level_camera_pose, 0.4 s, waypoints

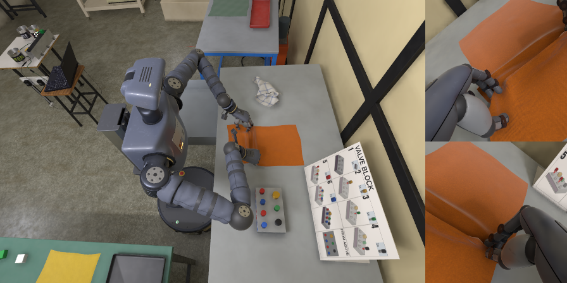R 106 1050 523, 0 99 14, 100 0 2, 0, tips 15 36 125, 25 50 126, 7 52 125, -10 43 56, -22 42 51. L 74 1053 721, 0 99 -14, -98 3 19, 34, tips 15 -25 124, 24 -73 125, 6 -74 125, -10 -40 65, -21 -39 59. Base. Camera 1919, -8 85 52, 100 10 0
R526762381500599514600500502000t500500500i500500500m500500500r500500500l500500500 L519763430500599486402503519034t500500500i500500500m500500500r500500500l500500500 B500500500

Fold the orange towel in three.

R527763381500599514600500502000t502526490i496488495m499490495l501499500 L517764431499599486402502519029t500491498i500502500m500502500r500500499l500500501
